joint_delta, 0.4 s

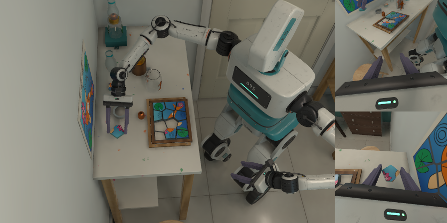R joints 95 60 -109 77 -49 41 -51, 633 -306 905, 49 52 -70, 73 -68 0, 68. L joints 26 90 -42 129 -56 45 -63, 338 183 907, 13 -75 -64, -99 -17 0, 65. Torso joints 323. Base. Camera 1032 508 2433, -35 -41 -84, -77 63 2

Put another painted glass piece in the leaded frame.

R685559358717191409983490 L500500500500499500501500 B500500500
